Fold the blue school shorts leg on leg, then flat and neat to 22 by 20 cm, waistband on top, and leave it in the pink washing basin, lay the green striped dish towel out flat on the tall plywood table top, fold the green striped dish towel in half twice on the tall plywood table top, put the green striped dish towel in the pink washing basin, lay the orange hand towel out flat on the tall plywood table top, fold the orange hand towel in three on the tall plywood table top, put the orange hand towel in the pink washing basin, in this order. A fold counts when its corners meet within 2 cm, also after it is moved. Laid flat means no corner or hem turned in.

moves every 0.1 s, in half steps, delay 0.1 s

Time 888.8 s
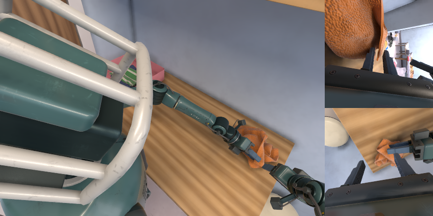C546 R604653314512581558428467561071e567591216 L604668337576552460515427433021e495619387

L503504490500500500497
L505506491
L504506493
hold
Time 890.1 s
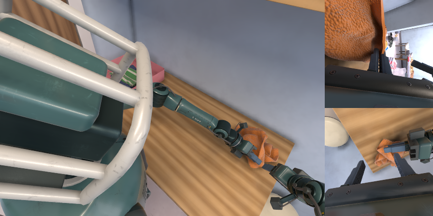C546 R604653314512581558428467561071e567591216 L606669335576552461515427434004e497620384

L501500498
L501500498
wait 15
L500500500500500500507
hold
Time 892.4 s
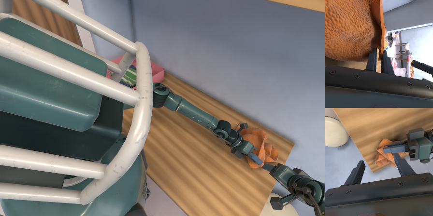C546 R604653314512581558428467561071e567591216 L606669335576552461515427434007e497620384

hold
hold
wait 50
R503498495501502503497 L499492502503500502500
R503494490503506507496 L498480503504500505500
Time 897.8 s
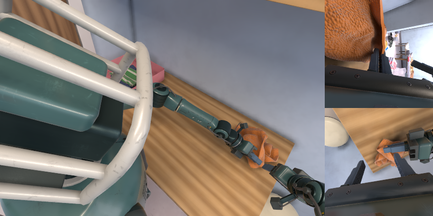C546 R604653314512581558428466561069e567591215 L606668335576553461516427433004e497619384

R507492485503508511500 L495468504506500506500
R507490481502510515496 L492460505507498509500
R510486476503512518500 L491454507509498512500
R511484474504516521497 L490446508511500513500
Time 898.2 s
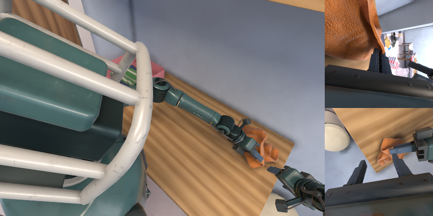C546 R605651310508580559437458565063e566592212 L604660336572559464521432430004e498612387

R507484476504518524500 L485440510515500514500
R501484482504520528500 L482440510519502516500
R498482487501520529500 L481442512526506515500
R495484492501518529497 L479444511532510512500
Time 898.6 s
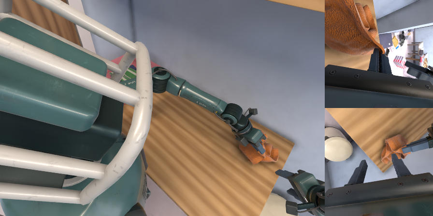C546 R606648306501579561456446572060e565592210 L601648338565571472526445421004e499600388

R494484494500516528500 L476446509535514512500
R494484494500518528500 L476448509535514512500
R493484496500518528500 L476450509535514512500e504436486
R494486494501518529497 L473454510535512512500
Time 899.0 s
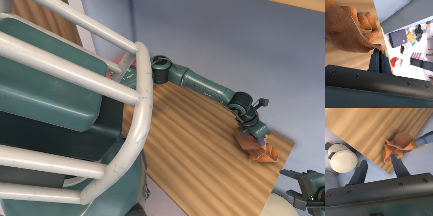C546 R605644305493578562478439576057e565591210 L595637340557581486521469407004e500587386

R496488495501518529500 L472454511537512513500
R496488495499518529500e501490505 L471456510537514513500
R495488497499516529500 L471458510535514512500
R496486495501516529497 L469460512535512512500
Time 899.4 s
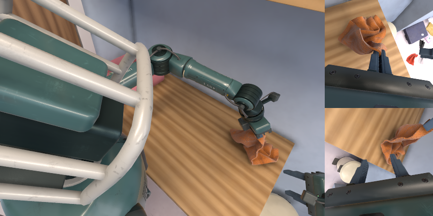C546 R604641304484576563501436577054e566590211 L589628342549587503513496401004e500576383

R496488495501518529500 L469460509535512512500
R497488493500518528500 L469462509534514513500
R496488495499518529500 L467462513531516511500
R497488498498518531500 L467462513527518509500
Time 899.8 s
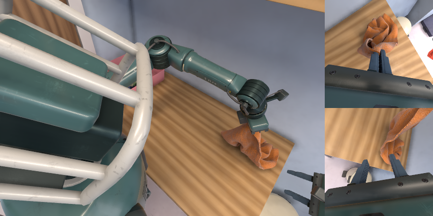C546 R603639303477571566525439575051e566590211 L582619344543588520502521402004e499568379

R494488499497516533500 L466462514519520507500
R493486500496516535497 L466464514513524505500
R492488502495516536500 L463464515510526506500
R490488505495516536500 L463466515510526506500
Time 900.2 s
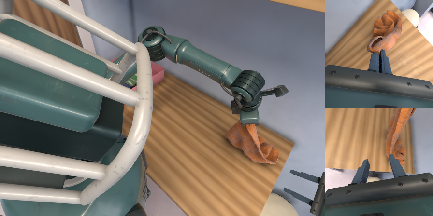C546 R602636303468566568549450572048e566591213 L575612347543587523484532407004e493562383

R488488504495516536500 L460466516510524506500
R487488506496516535500 L460468516509524505500
R487488506494514534500 L460468516509524505500
R486488508495514532497 L462472517509524505500
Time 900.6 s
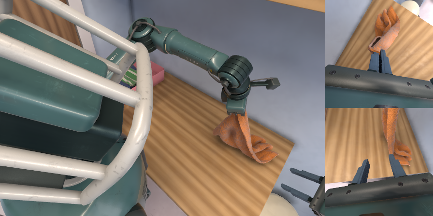C546 R599633304459559570567468567048e567591215 L566605351544587521467538414004e486559389

R488490509496514530500e503496507 L463474515509522505500
R489492507496512526500 L468478514509518505500
R491492507497510521500 L472482511507516504500
R492494505499508518500 L478486510505514503500
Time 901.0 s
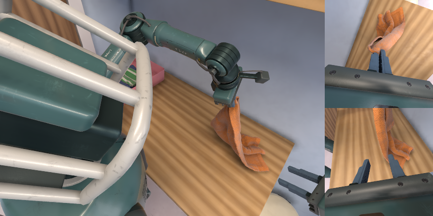C546 R597632306455553572578484561045e567591215 L560600354544587520453542422004e480557393

R493496503499506513500 L481488508503510502500
R495496501498504511500 L488492504503506502500
L493496503
hold
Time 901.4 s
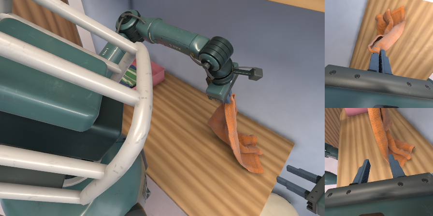C546 R596631306453550573581491558045e567591215 L557598355544587520449543425004e477557395

hold
hold
hold
hold
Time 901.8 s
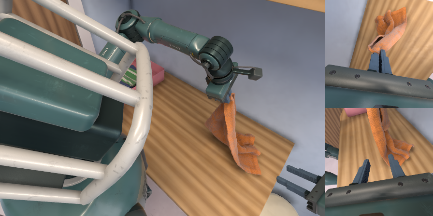C546 R596631306453550573581491558045e567591215 L557598355544587520449543425004e477557395

hold
hold
hold
B495501505
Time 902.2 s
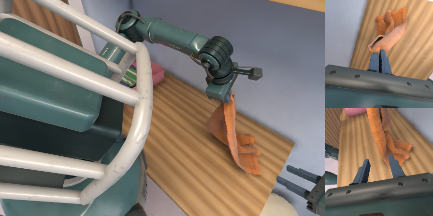C546 R596631306453550573581491558045e567591215 L557598355544587520449543425004e477557395

B483502516
B467504530
R496496500 B453505542
B444506550
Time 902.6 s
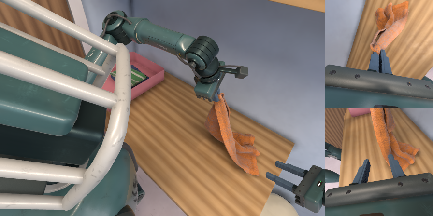C546 R583631312448550569576491564045e561592219 L540598358542588523455543422004e458557392

B441506554
B442506553
B448505548
B460504537
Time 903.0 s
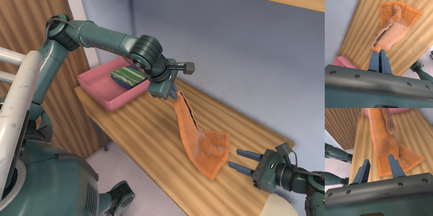C546 R555631321438550560565491575045e548592226 L505598359539587529467543416004e419557380

B474503525
B489501510
hold
hold
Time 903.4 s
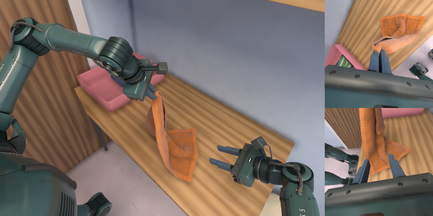C546 R547631322435550558562491578045e544591227 L496598359537587531471543414004e409557376

hold
hold
hold
hold
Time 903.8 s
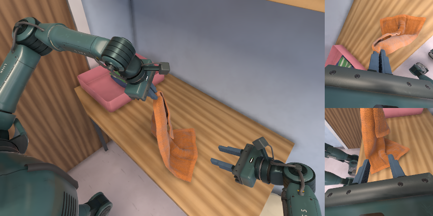C546 R548631322435550558562491578045e545591227 L497598359537587531471543414004e409557376

hold
hold
hold
hold
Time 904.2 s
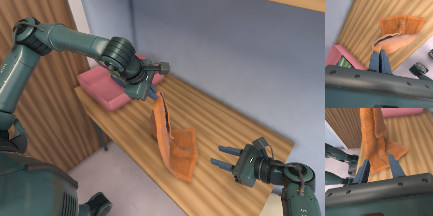C546 R547631322435550558562491578045e545592227 L496598359537587531471543414004e409557376

hold
R500498500 L500498500
R500492500e500492500 L500492500e500492500
R500480500e500480500 L500480500e500480500
